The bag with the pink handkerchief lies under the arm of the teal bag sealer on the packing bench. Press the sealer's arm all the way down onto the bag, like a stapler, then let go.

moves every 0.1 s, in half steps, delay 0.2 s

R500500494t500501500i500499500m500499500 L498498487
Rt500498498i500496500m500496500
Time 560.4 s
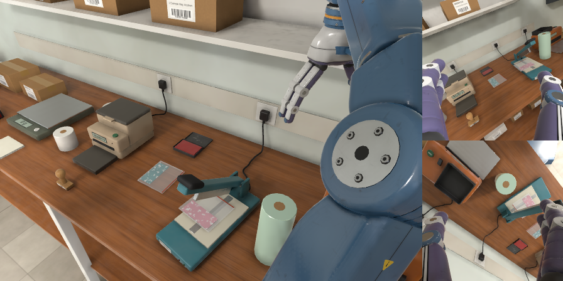C537 R552564364502600495403501478126t500425646i512574647m488574647e541540290 L364589354584507554548539421126t500575645i512426647m488426647e326567239

Rt500511504i500482505m500482505
Rt500525507i500480505m500480505
R501502493t500525507i500480504m500480504
Rt500525504i500480502m500480502
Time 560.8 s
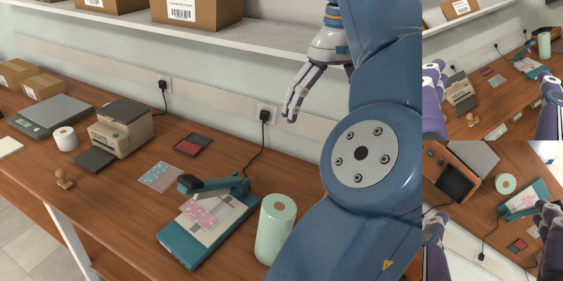C537 R552564364502600495402500478107t500435649i512560650m488560650e541540290 L363589354584507554548538421126t500575645i512426647m488426647e326567239

Rt500525502i500480501m500480501
Rt500525500i500480500m500480500
Rt500521498i500480498m500480498
Rt500516497i500481497m500481497
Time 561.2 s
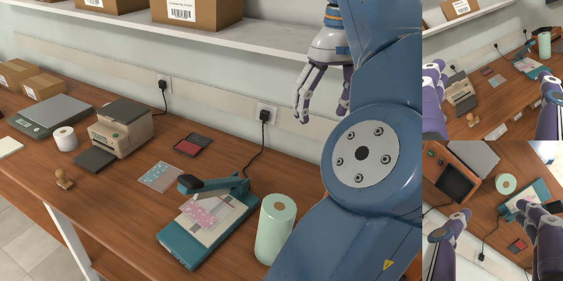C537 R552564364502600495402500478052t500467653i512536652m488536652e541540290 L363589354584507554548538421126t500575645i512426647m488426647e326567239

Rt500513496i500481496m500481496
Rt500511495i500484496m500484496
Rt500509495
hold
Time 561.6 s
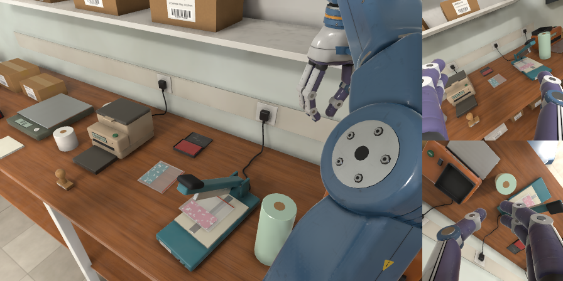C537 R552564364502600495402500478010t500486649i512514648m488514648e541540290 L363589354584507554548538421126t500575645i512426647m488426647e326567239

hold
hold
R501500490499500501500
hold
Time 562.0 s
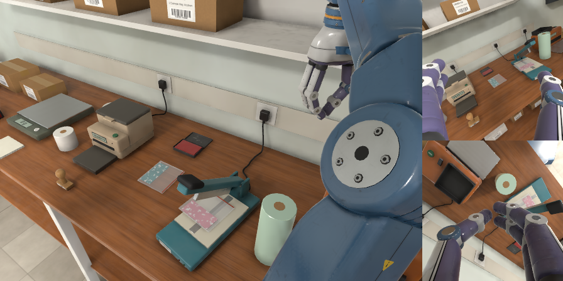C537 R552564364502600495402500478000t500491646i512509647m488509647e541540290 L363589354584507554548538421126t500575645i512426647m488426647e326567239

hold
hold
R482514499497510503500
R462528505497520509500
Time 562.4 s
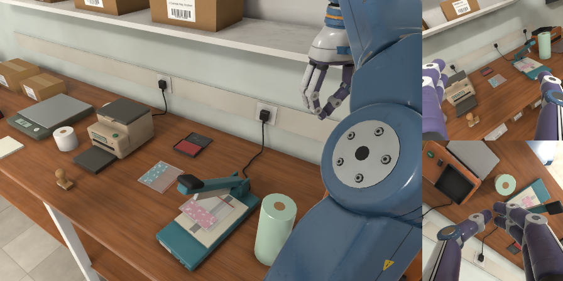C537 R552564364501600494402500478000t500491646i512509647m488509647e541540290 L363589354584507554548538421126t500575645i512426647m488426647e326567239

R447540513498526511500
R438546516499530513500
R433550516499532516500
R431550515501534517500
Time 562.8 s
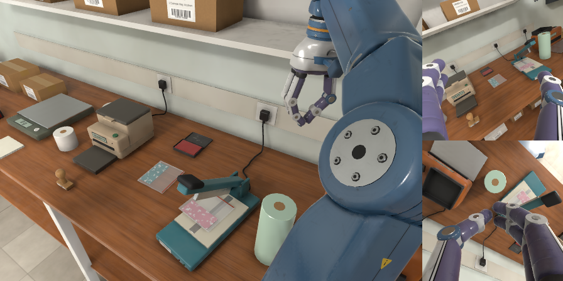C537 R539573368492599493400491499000t500491646i512508647m488508647e541539290 L363589354584507554548538421126t500575645i512426647m488426647e326567239

R434550515499534516500
R433550516499536516500
R431550515501536517500
R430550514501534517500
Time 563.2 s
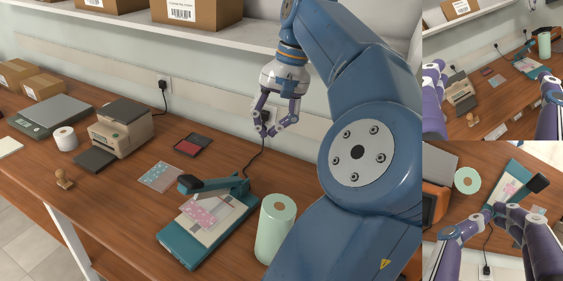C537 R524584372479598495405481525000t500491646i512508647m488508647e540539290 L363589354584507554548538421126t500575645i512426647m488426647e326567239

R431550512501534517500
R434546509499534516500
R444540505499528516500
R458530501500522511500
